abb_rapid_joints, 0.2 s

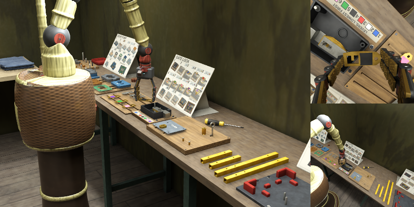R joints -11 22 41 98 2 19 -48, 497 98 86, -1 1 -100, -84 54 1, 81. Torso joints 410. Base. Camera -19 -1983 801, 25 91 -33, 96 -27 -1
MoveAbsJ [-11.4,22.0,41.1,98.2,2.1,18.9,-47.7], vmax, fine, tool0;
g_MoveTo 80.5;
Set_torso [409.8];
Set_base [0.0,0.0,0.0];

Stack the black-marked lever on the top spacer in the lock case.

MoveAbsJ [-8.6,23.7,40.1,95.9,1.4,19.9,-32.4], vmax, fine, tool0;
g_MoveTo 70.4;
Set_base [0.1,-0.1,0.0];
